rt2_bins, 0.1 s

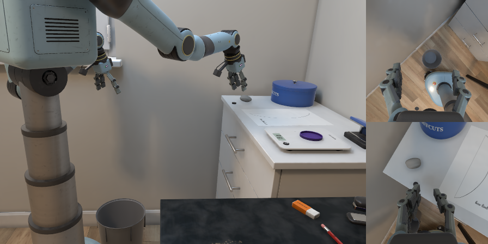R 752 -210 911, 48 -3 -88, -22 -97 -9, 33. L 405 241 868, 30 0 -95, 0 -100 0, 104. Camera -352 -830 1181, 72 61 -33, 65 -76 3

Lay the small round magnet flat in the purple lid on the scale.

0 128 128 128 128 128 128 175 128 128 124 128 128 128 0
